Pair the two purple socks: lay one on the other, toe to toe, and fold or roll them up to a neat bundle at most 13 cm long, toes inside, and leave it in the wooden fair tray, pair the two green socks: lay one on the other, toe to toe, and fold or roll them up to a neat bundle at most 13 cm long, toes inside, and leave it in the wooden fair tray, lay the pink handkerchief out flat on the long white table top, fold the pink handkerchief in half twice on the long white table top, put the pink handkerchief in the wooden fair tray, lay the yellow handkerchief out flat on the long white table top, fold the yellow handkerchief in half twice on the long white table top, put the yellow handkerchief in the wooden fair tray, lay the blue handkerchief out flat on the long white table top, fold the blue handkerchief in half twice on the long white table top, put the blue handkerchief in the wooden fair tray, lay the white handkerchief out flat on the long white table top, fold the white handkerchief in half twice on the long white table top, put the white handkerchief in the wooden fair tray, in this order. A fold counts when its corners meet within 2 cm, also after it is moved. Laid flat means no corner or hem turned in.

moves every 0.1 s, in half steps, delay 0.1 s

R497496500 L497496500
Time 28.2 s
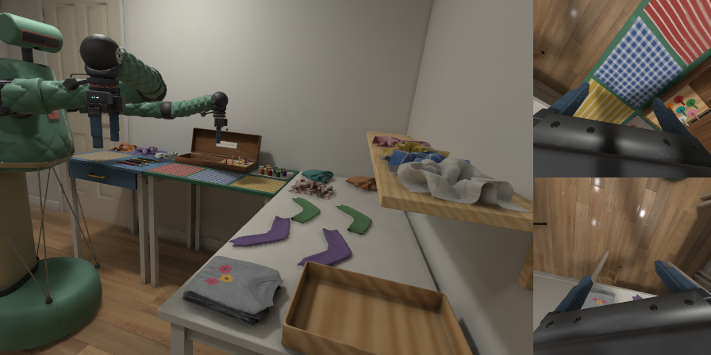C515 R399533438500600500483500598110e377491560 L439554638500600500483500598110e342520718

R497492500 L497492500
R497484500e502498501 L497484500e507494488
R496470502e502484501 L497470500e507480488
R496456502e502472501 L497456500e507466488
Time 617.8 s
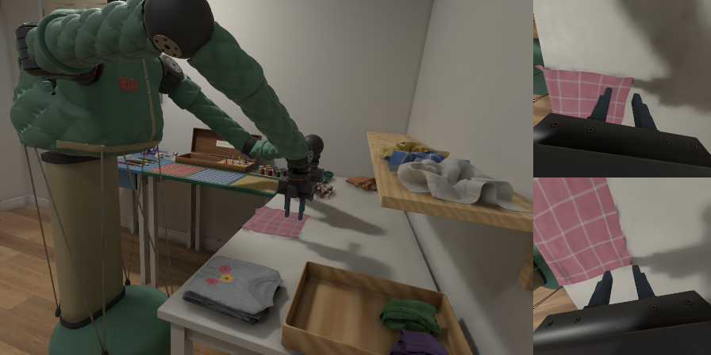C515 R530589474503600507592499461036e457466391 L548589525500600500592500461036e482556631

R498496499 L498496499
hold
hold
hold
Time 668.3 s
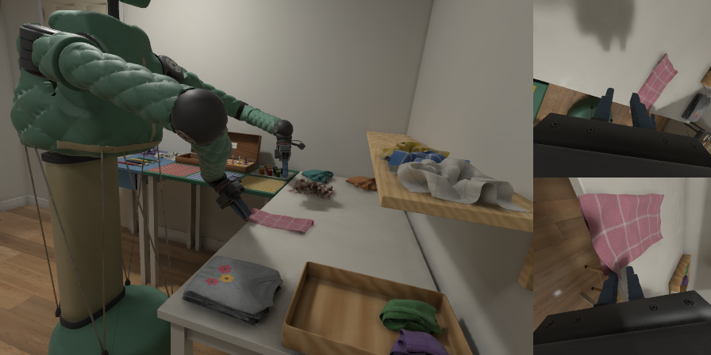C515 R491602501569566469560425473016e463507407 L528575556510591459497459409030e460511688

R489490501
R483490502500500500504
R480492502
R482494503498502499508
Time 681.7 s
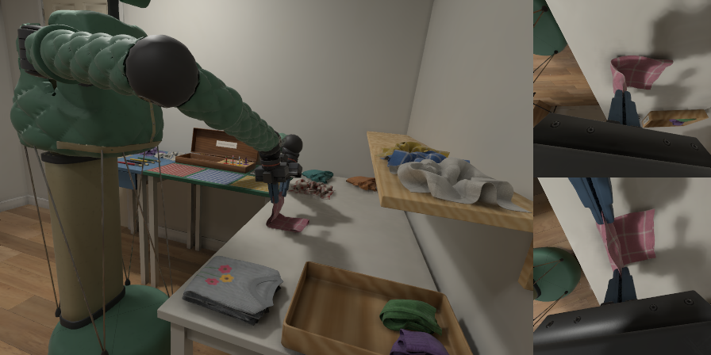C515 R515583494518598505591485462003e452488383 L522584514486585449587485452002e477541655

R529510483514500521500 L538506479510494523500
R528512484514500521500 L536512480510494523500
R526514487514500521500 L534512484511494522500
R523516488514500521500 L530514485512494523500
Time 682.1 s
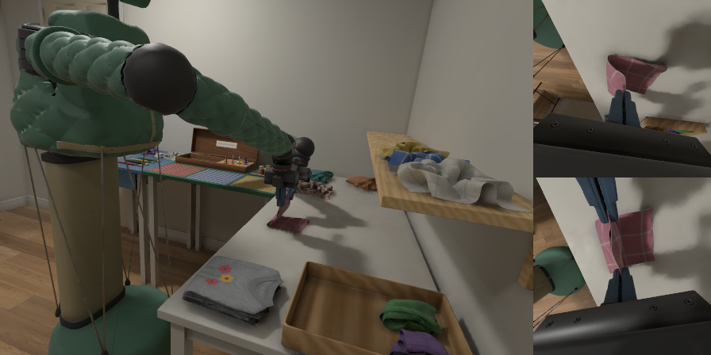C515 R522586490503599515592503461003e451494384 L531586510474585454590503456002e483543645

R520514491514500521500 L527514486511494522500
R520518491514500521500 L527516486511494522500
R520522491512502517500 L528518487509494520500
R519524489510504516500 L524522486509496518500
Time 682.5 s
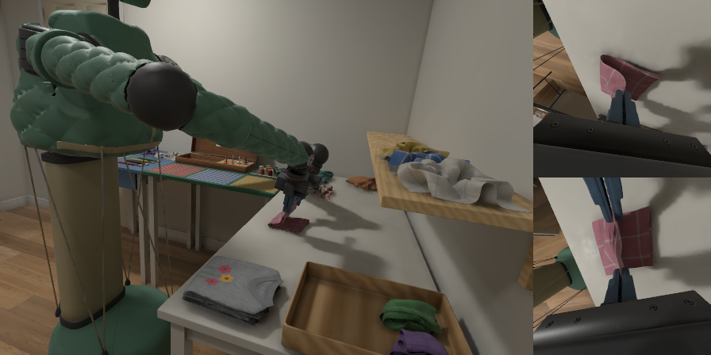C515 R527591489487596524590521462003e451501386 L537590507462583459589521460002e488545634

R519528489510504516500 L522526489507498516500
R518532491511504514500 L522530489507498516500
R516536493511504514500 L519534489507498516500
R513534493509504515500 L516532490509500515500
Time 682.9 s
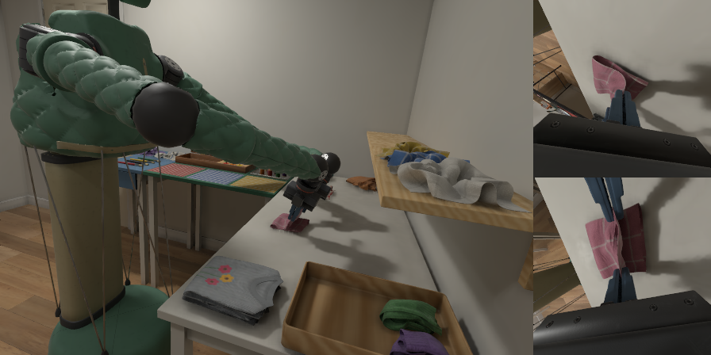C515 R531597487479592531586533462003e452507389 L542596505453580462587533463002e491546627

R508522496505502509500 L509520492505500509500
hold
hold
L497496500
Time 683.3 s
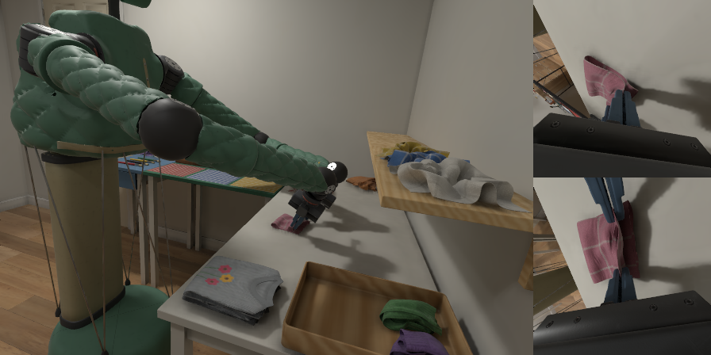C515 R533602486472589536583541462003e453513392 L545601504448578465584541465002e492547621

hold
hold
hold
R500496500
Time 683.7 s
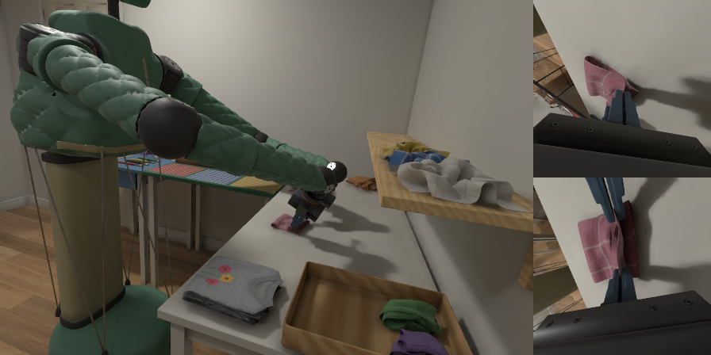C515 R533602486473589536583541462003e453512392 L545601504448578465584541465002e492547621

hold
hold
hold
R481474505500500497500 L485474506498500499500
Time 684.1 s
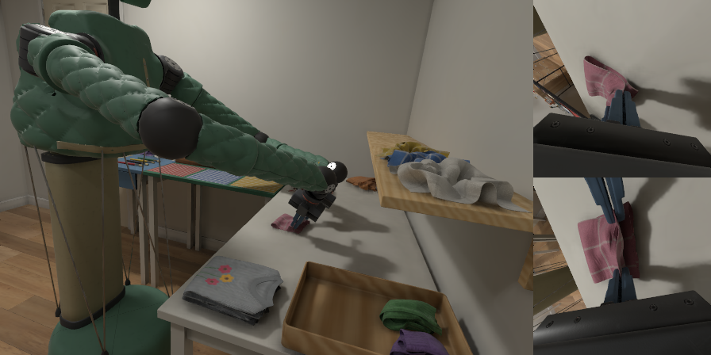C515 R533602486473589536583541462003e453512392 L545601504448578465584541465002e492547621

R465452508498500496500 L472452513498500496500
R461444510497498495500 L467446515497500495500
R467456509497498495500e499474489 L471458510497500495500
R478470505497498495500 L482472506498500496500
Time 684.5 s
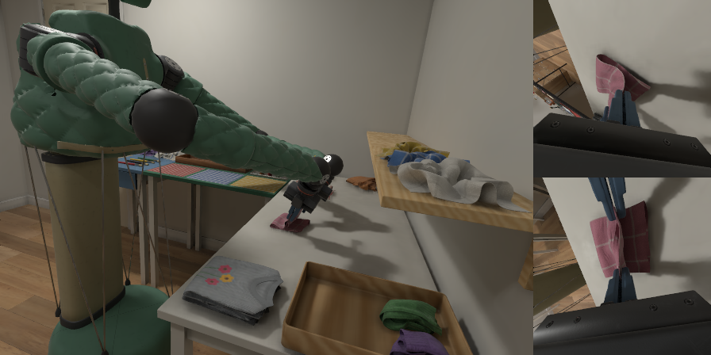C515 R528594488475591534584538462003e451508388 L540594506450579464585538464002e491545628

R487482503498498496500 L492484504498498496500
R496498499500500500500 L498498499500500500500
R501508496502502504500 L503510497502500504500
R506520492503502505500 L508522493503500505500
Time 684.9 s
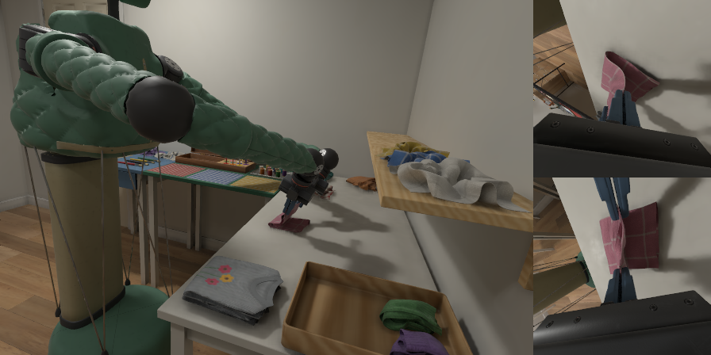C515 R525591489477592533586535462003e451505386 L538591507451579463586536464002e491545630

R512528492503502505500 L512528492503500505500
R511530493502500507500 L513528493503500505500
R509528495502500507500 L512526494502500504500
R509524495 L509522495500500503500
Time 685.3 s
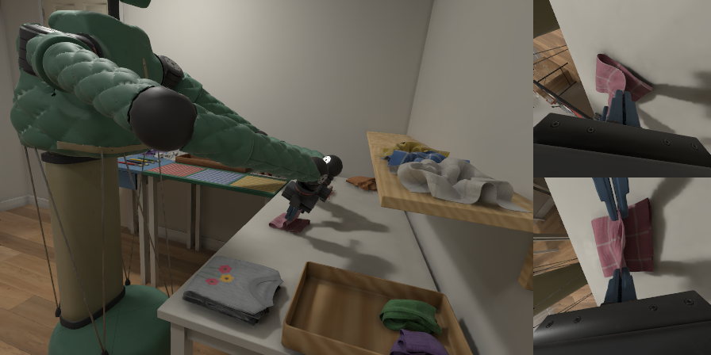C515 R528597488473590535584539462003e451508388 L541596506448578464585540465002e491546626

R507520495 L507520495
R504516495 L505514497
R503514497 L504512498
R503508497 L501506498
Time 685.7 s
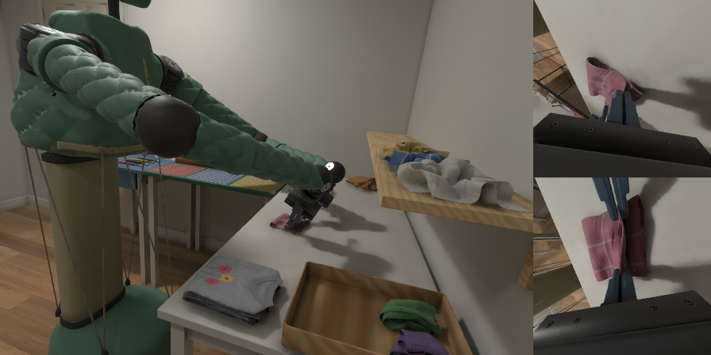C515 R530602487472589536583541462003e452512391 L543602505447577464584541464002e492548623

hold
R498498499
hold
R498498499500500500508 L498500499501500498510
R501498498 L503498497501500498508
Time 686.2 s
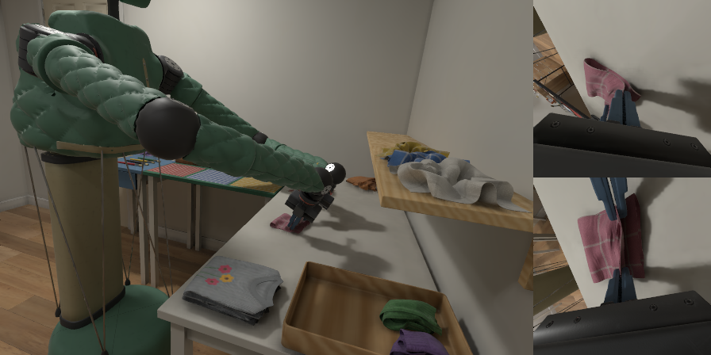C515 R530603487472589536583541462003e452513391 L543602505447577464584541464002e492548622

R504496498500500500518 L505498497501498498518
R507496498 L507494495
R511492496500500497504 L508490496500500497515
R513490493 L511488496
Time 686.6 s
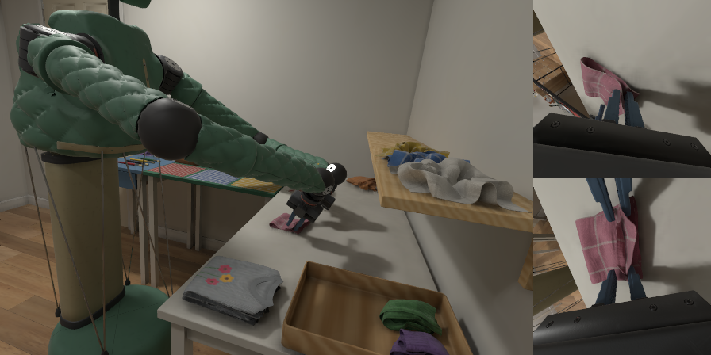C515 R532603486472589536583541462021e453513392 L545602504448577464584541466010e492548621

R516488493500502500505 L514486496501500498520
R516488493 L515484494
R516486493498500499504 L515484497498500499511
R512484492495498493500 L516482503498504493500
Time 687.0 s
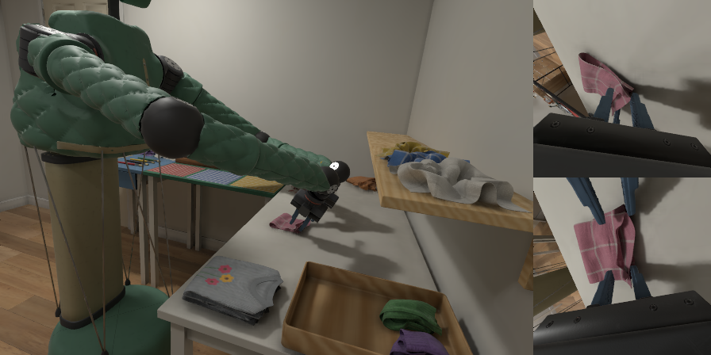C515 R536601485472589536583541461034e454511393 L548600503448578464585540465034e494546619

R508478493492498491503 L514476508499508489503
R505472494490498490500 L513470513498510486500
R505466491489498488503 L513468516496510486503
R503460493488498490500 L515462520496512486500
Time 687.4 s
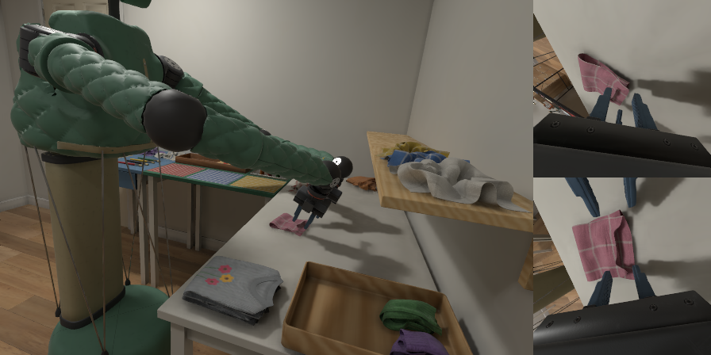C515 R538597484478593530586533461040e455506392 L552595506453581466585533460040e495543622

R501460493488498490500 L512462523496510486500
R499472494 L507474516498506490500
R497490497
hold
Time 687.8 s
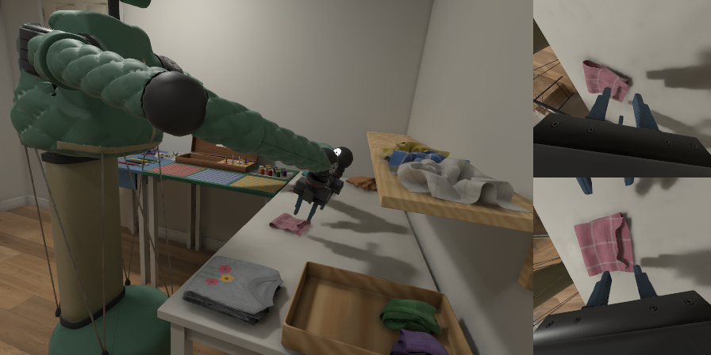C515 R539591483483596523588526459040e455501391 L554590509457584466585525454040e496540625

hold
hold
hold
L496494502
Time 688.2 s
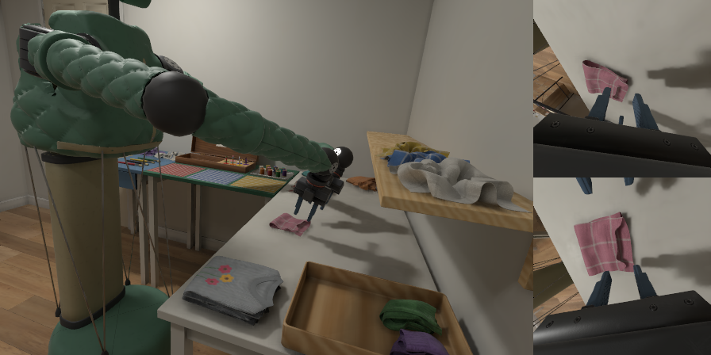C515 R539591483483596524588526459040e455501391 L554590509457584466585525454040e496540625

R494494501 L494492501
L496494499
hold
hold
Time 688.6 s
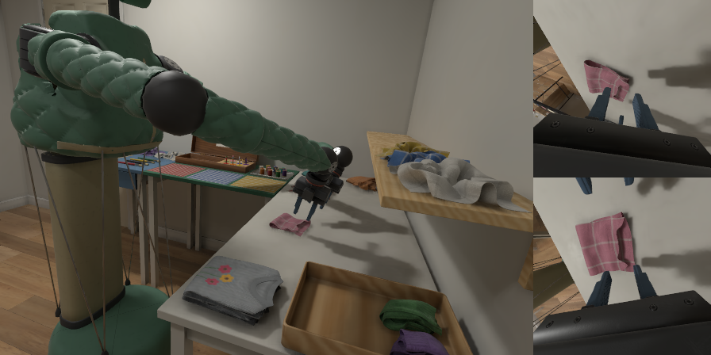C515 R538590483483596523588526459040e455500391 L554589509457584466585525454040e496540625

R496496502497488497503 L500490510500502497500
R492494507495476493506 L499484520499504494500
R491492508495472493500 L499482527498504493500
R489492507494470495503e515490523 L496482527498504493500
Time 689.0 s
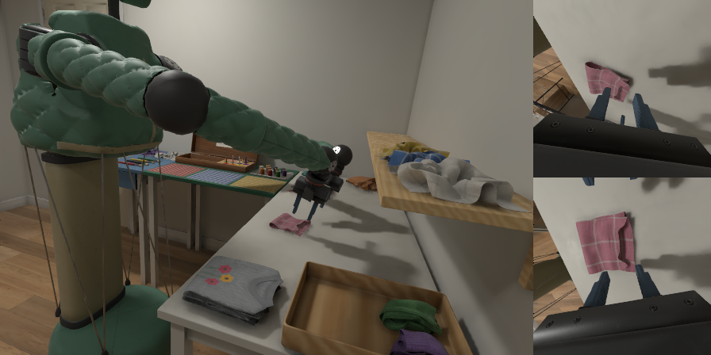C515 R538590484483597519592523469046e456499392 L554588512458585467585523453040e495538629

R488494506494470495500 L494482526498504493500
R491494505492470494503 L496482525498504493500
R491496505495472493500 L496484525498504493500
R492496507495472493503 L496484527498504493500
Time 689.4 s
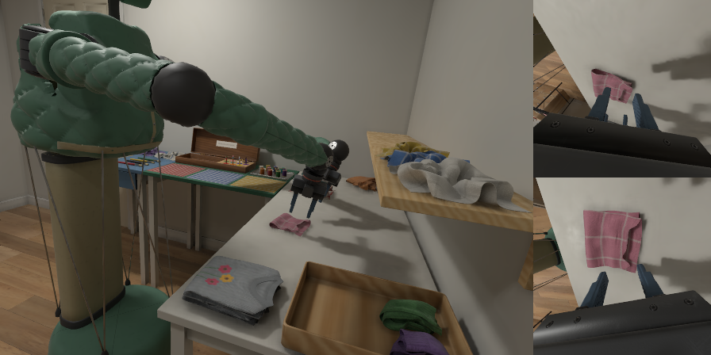C515 R536590485483598512597519486052e458496394 L554585517461586466585519450040e494537633

R491498505494472495500 L495486529499504494500
R492496507494470495500 L494486526499504494500
R492496507495470493500 L491486527498504493500
R492496507495472493505 L493486528498504493500
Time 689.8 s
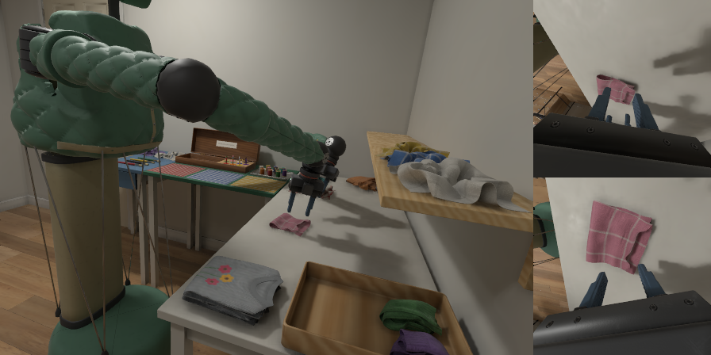C515 R535590487486599504599514509055e460493397 L553582524465587466584513447040e491534641

R492496507492472494500 L493488528497504495500
R492496507494470495500 L492488529497504495500
R494498508497470495500 L491490531499506494500
R492500509501472496503 L489488532499508494500
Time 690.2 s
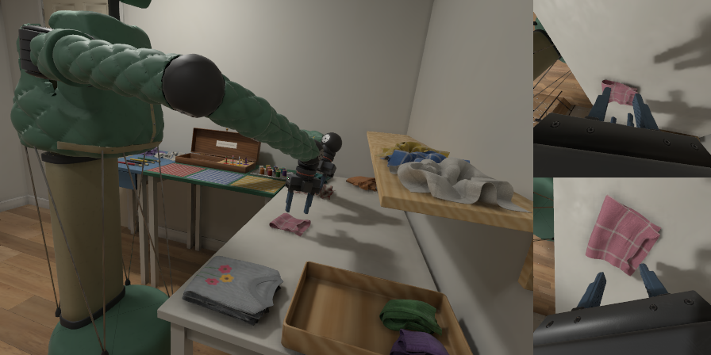C515 R534589488489599498596511526060e462492399 L552581529467588465583509445040e489533646

R492502509504472495500 L487488536500510497500
R490504510503472497500 L484490539500510497500
R491506511503470497500 L482490542501510496500
R492508514503470497500 L482490542499510494500
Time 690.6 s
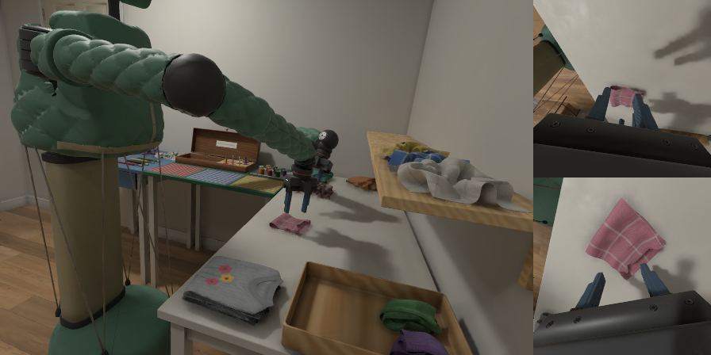C515 R533590491493600497587508548063e462492399 L549579538468589468579506439040e485530654

R493512512503472497500 L482490542498510496500
R491512511503472497503 L481490539500510497500
R491514511504470495500 L481490539500512497500
R492514509504470495504 L481492533500512497500
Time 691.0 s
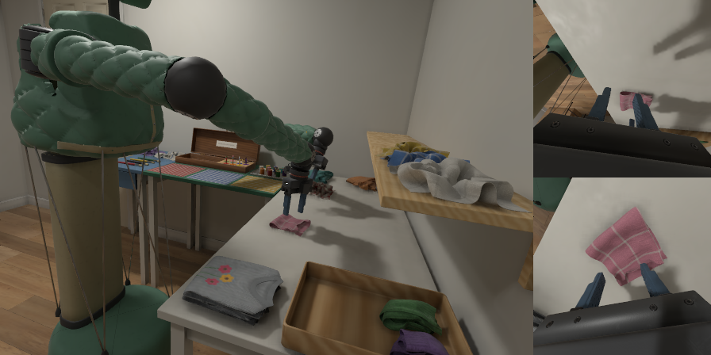C515 R532593494496600498575505566066e462494400 L546578547468590469574504433040e481527661

R494514508503472497500e506514515 L485494529500510497500
R495514509503470497500e506512515 L487494523501510496500
R497512507503472497500e506514515 L491494518499510494500
R497514503503474497500 L493496512498510496500
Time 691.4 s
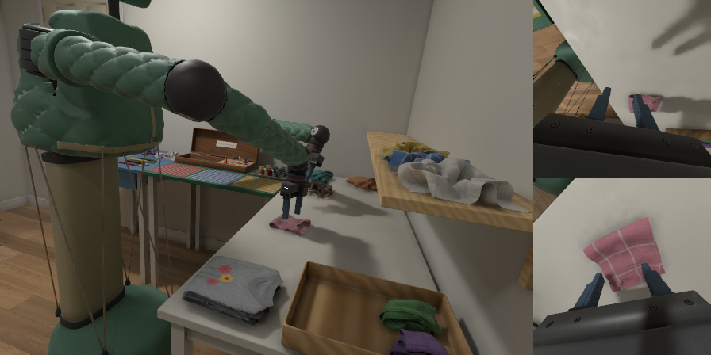C515 R531597495499600499561502579067e462494400 L544577552468590471569502428040e479525665

R500516500503480497500
R503518500501490498500
R505518497500494500500
R508516496
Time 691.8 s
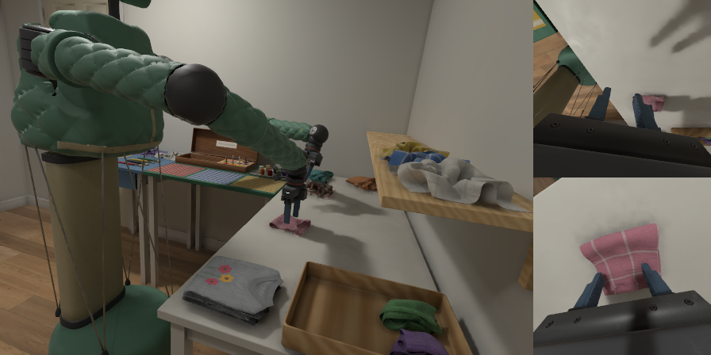C515 R532601496500600500549500587067e462497401 L543577554468591472566500425040e478524666

R512510494500498500500
R512504494
R516500493
R519500492
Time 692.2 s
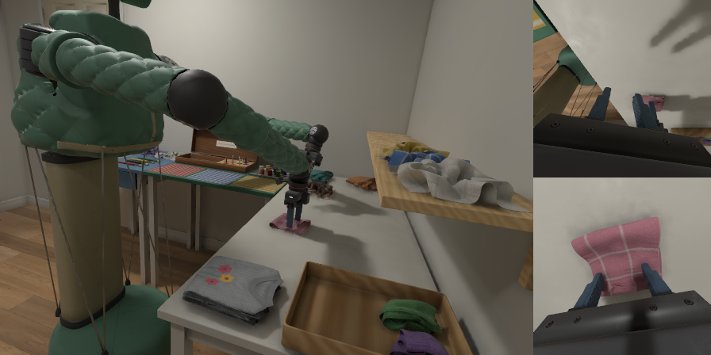C515 R534604495500600500548500588067e463499403 L543577554468591472566500425040e478524666

R523498490
R522498489
R512498494
hold
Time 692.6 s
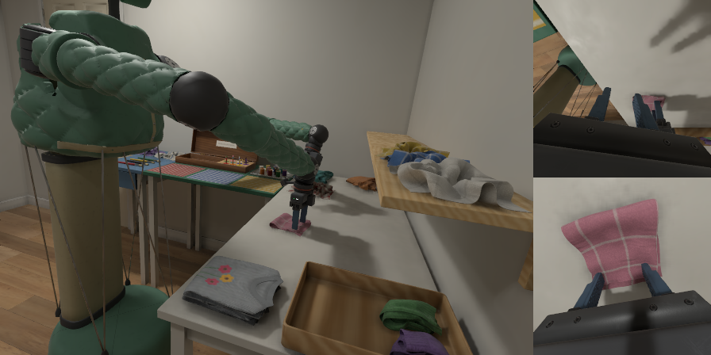C515 R539604493500600500548500588067e463499404 L543577554468591472566500425040e478524666

R498496499
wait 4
R498498499
hold
hold
hold
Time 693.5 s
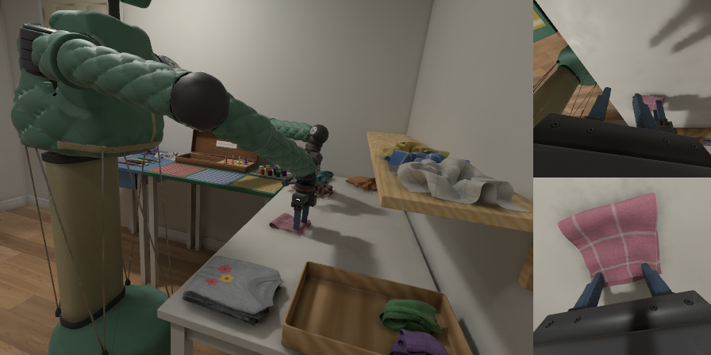C515 R540604493500600500548500588067e463499404 L543577554468591472566500425040e478524666

hold
R498500499
R498502499
R497502500
R497502500
R497502500
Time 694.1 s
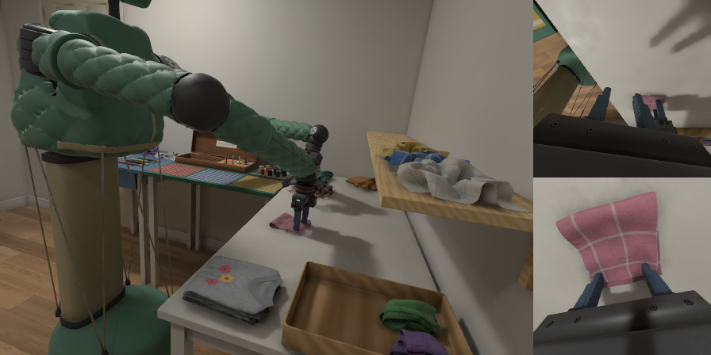C515 R540605493500600500548500588067e463500404 L543577554468591472566500425040e478524666

R497502497
R497502497
R497502500
R497502500
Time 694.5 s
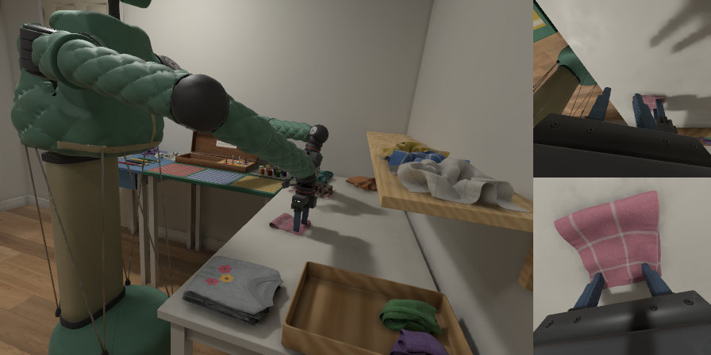C515 R540606493500600500548500588067e463500404 L543577554468591472566500425040e478524666

hold
hold
hold
R494502498500506500500
R489502494500516500500
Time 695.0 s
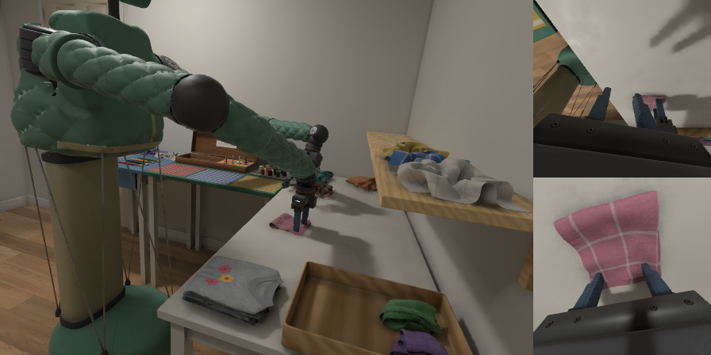C515 R540606493500600500549500587067e463500404 L543577554468591472566500425040e478525666

R485502490500524500500
R483502489500526500500
R483502489500526500500
R483502489500526500500
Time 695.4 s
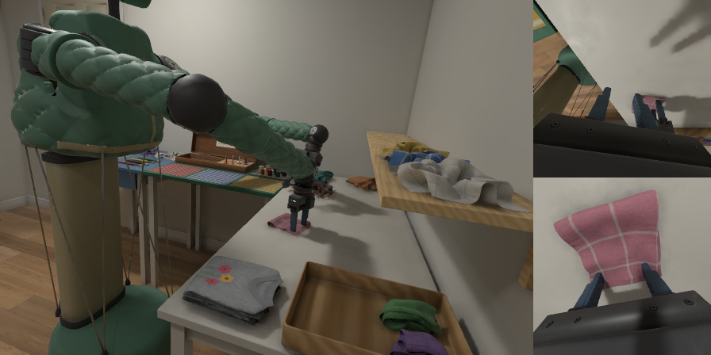C515 R538606492500600500562500579067e462500403 L543577554468591472566500425040e478525666

R480502489500528500500
R479502491500528500500
R479502491500528500500
R479502491500528500500
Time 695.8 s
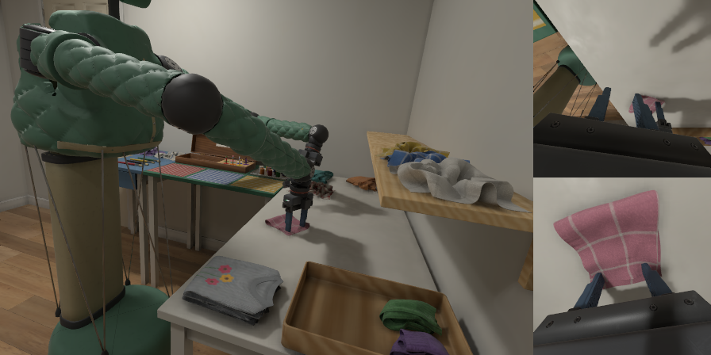C515 R534606490500600500577500564067e460501399 L543577554468591472566500425040e478524666

R478502492500528500500
R476502491500528500500
R475502493500528500500
R475502493500528500500
